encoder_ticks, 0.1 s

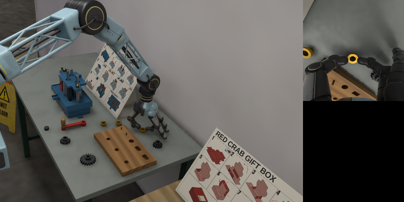R joints -18 67 -9 75 13 39 52, 837 178 19, 0 0 -100, 68 -73 0, 23, tips 0 -26 158, 30 114 165, 0 20 159, -30 116 164. Torso joints 596. Base. Camera 86 -879 973, 51 69 -52, 83 -54 10
1842,2815,1948,2898,2194,2489,2638,23,0,-26,158,30,114,165,0,20,159,-30,116,164,596,0,0,2048

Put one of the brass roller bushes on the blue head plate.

1842,2815,1949,2897,2194,2489,2638,8,0,-20,156,30,107,170,0,12,156,-30,113,166,596,0,0,2048
